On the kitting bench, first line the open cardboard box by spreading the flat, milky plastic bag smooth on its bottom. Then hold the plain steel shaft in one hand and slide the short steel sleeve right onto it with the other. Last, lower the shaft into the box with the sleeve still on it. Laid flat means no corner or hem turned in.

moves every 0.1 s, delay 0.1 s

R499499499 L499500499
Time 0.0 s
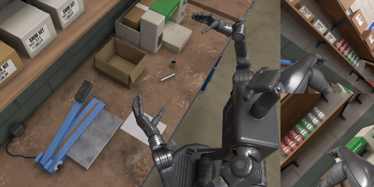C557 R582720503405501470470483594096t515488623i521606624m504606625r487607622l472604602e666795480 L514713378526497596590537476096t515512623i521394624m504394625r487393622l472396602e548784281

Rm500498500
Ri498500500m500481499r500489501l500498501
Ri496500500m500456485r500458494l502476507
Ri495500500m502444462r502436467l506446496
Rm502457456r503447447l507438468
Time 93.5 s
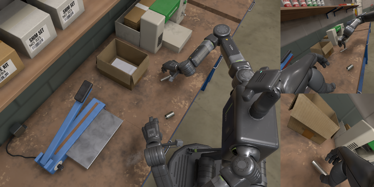C557 R550800481500599511440491579044t515517625i521576625m504576626r487577622l473578610e624745508 L525761372525590534532526409056t515489624i524417626m506417625r490460566l479461559e544778282

R512510520495510504500 L517522532494493492500
R508509514497507503500 L517523532495493493500
R504507507498504502500 L517524533495493493500
R502506502 L518526535495494493500
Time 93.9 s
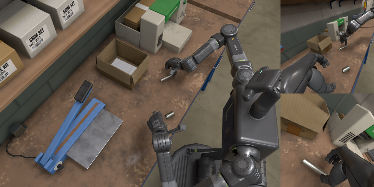C557 R553804487496600506449493586044t515517625i521576625m504576626r487577622l473578610e631746509 L533771385532590530543514411056t515489624i524417626m506417625r490460566l479461559e542781290

L519527537496494494500
L520529538496495495500
L520531538497496496500
L519532537497496496500
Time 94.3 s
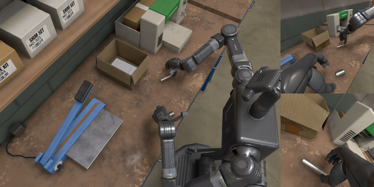C557 R554805488496600506450493586044t515517625i521576625m504576626r487577622l473578610e632746509 L541783401537589526550505414056t515489624i524417626m506417625r490460566l479461559e541786302

L517532533498497497500
L513529528498497498500
L509525520
L507520514500499499500
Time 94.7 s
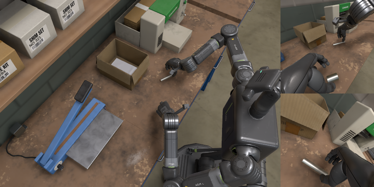C557 R554805488496600506450493586044t515517625i521576625m504576626r487577622l473578610e632746509 L547796413539589525553500415056t515489624i524417626m506417625r490460566l479461559e544792311

L504514506
L501508502
L500504500
hold
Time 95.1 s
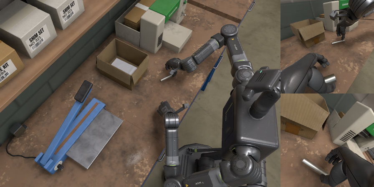C557 R554805488496600506450493586044t515517625i521576625m504576626r487577622l473578610e632746509 L548800416540588525554500416056t515489624i524417626m506417625r490460566l479461559e546795312

R500499499
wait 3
L499499498
L499499497
hold
hold
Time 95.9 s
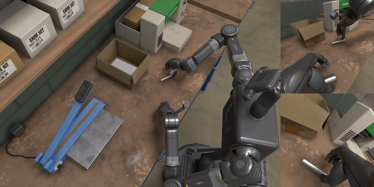C557 R554805488496600506450493586044t515517625i521576625m504576626r487577622l473578610e631746509 L548800415540588525554500416056t515489624i524417626m506417625r490460566l479461559e546795312

hold
R500505499 L499505499t500497500i500503500m500504500
R500512498501501500500 L499511499t500489499i500504499r500500499
R500519498 L499517499500501500500t500497500i500502500m500502500r500500501
R500520498 L498520499t500493500i500504500m500503500r500500499
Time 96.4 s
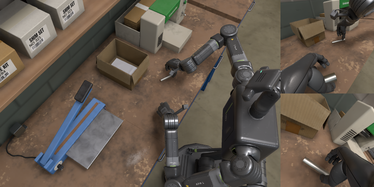C557 R554809487496600506450493586044t515517625i521576625m504576626r487577622l473578610e630747509 L548804415540588525554500416048t515483624i524421625m506420625r490460566l479461559e547796311

R500516499 L499520499t500504500i500500501m501500500r500500501
R500510499 L499518499t500503500m501500500
R500504499 L500514499i500499500m500499500
L500509499
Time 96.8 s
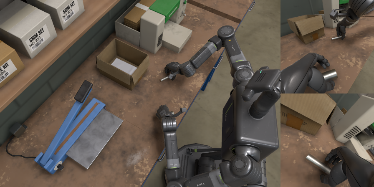C557 R553814487496600506450493586044t514518624i521576625m504576626r487577622l473578610e629748508 L547812415540588525553500415049t515485624i524421626m507421625r490460566l479461559e550799309

L500504500
hold
Rt501499500
hold
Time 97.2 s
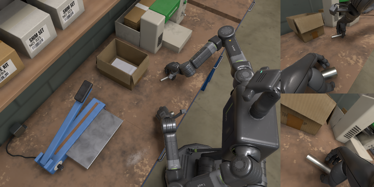C557 R553814487496600506450493586043t514518624i521576625m504576626r487577622l473578610e629748508 L547814415540588525553500415050t515486624i524421626m506421625r490460566l479461559e550800309

Lt500497500i500503500m500503500
Lt500491500i500509500m500508500
Lt500488500i500513500m500512500
Lt500489500i500513500m500512500
Rt502499500 Lt500490500i500512500m500512500
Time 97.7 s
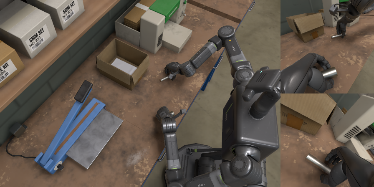C557 R553814487496600506450493586043t514518624i521576625m504576626r487577622l473578610e629748508 L547814415540588525553500415029t515476624i524432626m506432625r490460566l479461559e550800309

Lt500498499i500503499m500501499r500500499
L500500499t501488497i499506498m500503498r500500498l500500499
Lt502477493i498509496m499507496r500500497l501500497
Rt502499501 Lt503475492i498512496m499510496r500500497
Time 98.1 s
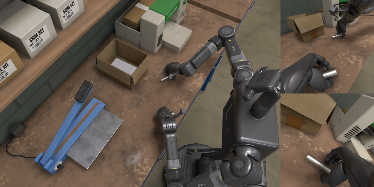C557 R553814487496600506450493586044t515517624i521576625m504576626r487577622l473578610e629748508 L547814415540588525553500415027t515475624i524434626m506433625r490460565l479461558e550800309

Lt503474492i498515496m499512496r500500497
Lt503476492r500500497l501499498
Li498515495r500500497l501499498
Lt503475492i498515495r500500497l500500498
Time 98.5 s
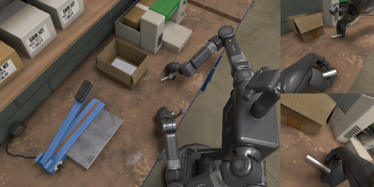C557 R553814487496600506450493586043t515518624i521576625m504576626r487577622l473578610e629748508 L547814415540588525553500415025t515474624i524434626m506434625r490460561l479460555e550800309

Lr500500497l500500498
hold
Lr500499498l500499498
L499500500
hold
Lr499499499l500499499
hold
